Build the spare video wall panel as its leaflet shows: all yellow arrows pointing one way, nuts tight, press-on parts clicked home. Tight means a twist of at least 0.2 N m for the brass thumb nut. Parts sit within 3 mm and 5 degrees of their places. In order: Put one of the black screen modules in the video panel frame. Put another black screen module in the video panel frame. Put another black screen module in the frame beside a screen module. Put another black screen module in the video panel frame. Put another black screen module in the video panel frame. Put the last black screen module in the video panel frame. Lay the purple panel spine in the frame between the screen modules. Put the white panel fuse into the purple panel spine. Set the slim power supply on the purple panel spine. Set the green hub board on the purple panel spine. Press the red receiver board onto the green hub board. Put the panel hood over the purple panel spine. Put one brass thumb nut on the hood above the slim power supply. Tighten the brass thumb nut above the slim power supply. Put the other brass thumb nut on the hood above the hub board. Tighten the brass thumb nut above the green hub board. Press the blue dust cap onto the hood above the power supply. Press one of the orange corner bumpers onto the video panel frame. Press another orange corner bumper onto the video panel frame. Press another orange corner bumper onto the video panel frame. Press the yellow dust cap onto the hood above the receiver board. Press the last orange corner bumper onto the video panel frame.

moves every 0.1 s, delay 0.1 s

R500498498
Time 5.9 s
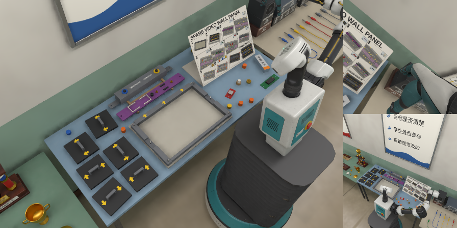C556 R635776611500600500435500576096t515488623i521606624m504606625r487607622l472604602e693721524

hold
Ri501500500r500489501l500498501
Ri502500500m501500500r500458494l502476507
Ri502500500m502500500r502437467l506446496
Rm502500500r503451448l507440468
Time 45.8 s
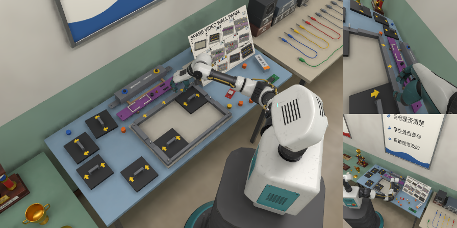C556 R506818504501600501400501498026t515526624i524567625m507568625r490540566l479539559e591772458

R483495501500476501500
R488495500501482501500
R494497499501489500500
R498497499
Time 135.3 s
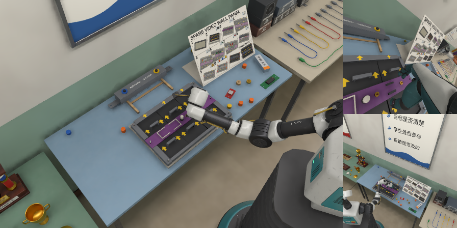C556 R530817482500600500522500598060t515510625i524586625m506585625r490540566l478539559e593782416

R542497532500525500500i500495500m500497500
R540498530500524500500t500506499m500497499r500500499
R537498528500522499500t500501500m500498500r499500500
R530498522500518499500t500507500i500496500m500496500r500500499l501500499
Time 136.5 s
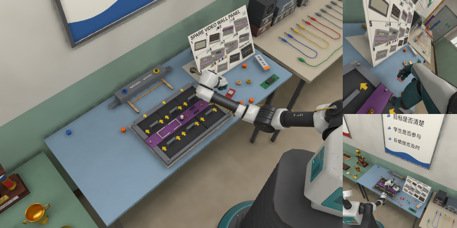C556 R553817500500600500563500577054t515512625i524581625m506581625r490540566l479539559e600780431

B513486472
B519479459
B524473447
B529468437
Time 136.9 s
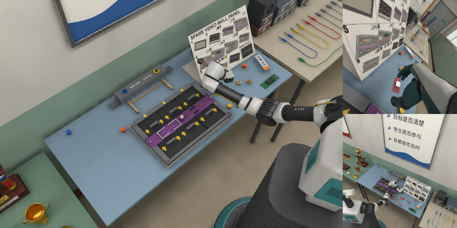C556 R568816519500600501572500569054t515512625i524581625m506581625r490540566l479539559e606780445

B531465432
B532462427
B531463429
R501497497500500500500 B530465432
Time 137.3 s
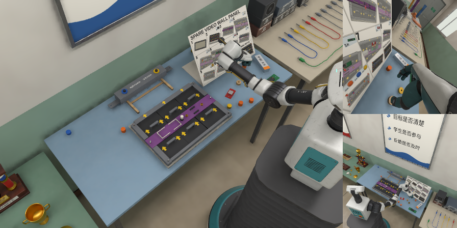C556 R598817550500600500585500552054t515512625i524581625m506581625r490540566l479539559e620780468

B527469438
B523473447
B518480459
B513487472
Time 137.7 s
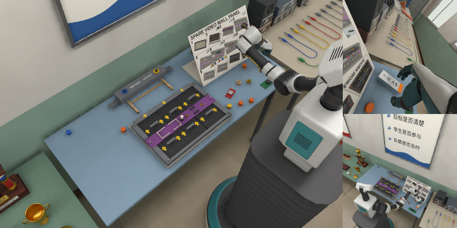C556 R627817567500600500593500538054t515512625i524581625m506581625r490540566l479539559e634780482

B506494487
hold
hold
hold
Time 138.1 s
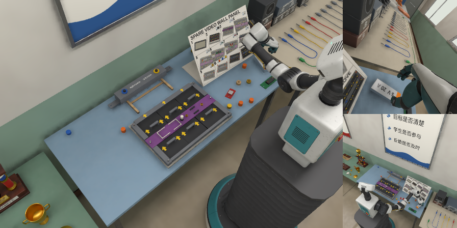C556 R630817568500600500594500535054t515512625i524581625m506581625r490540566l479539559e636780484

hold
hold
hold
hold
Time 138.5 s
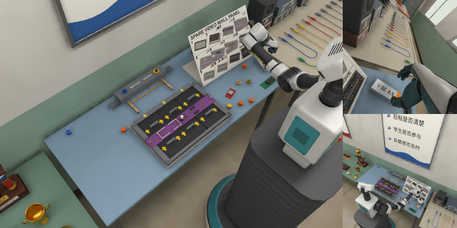C556 R630817569500600500594500535054t515512625i524581625m506581625r490540566l479539559e636779485

hold
hold
hold
R500507499
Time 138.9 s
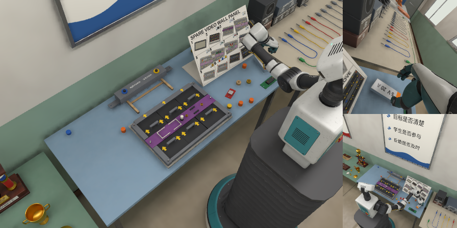C556 R630817568500600500593500535054t515512625i524581625m506581625r490540566l479539559e636780484

R499516499
R498525498
R498529498500501500500
R499528498
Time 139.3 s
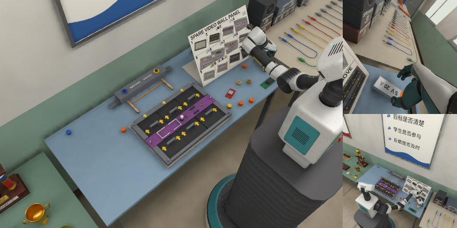C556 R630827568500600499594500535054t515512625i524581625m506581625r490540566l479539559e635780484

R499523498
R500519498
R500515498
R500507499
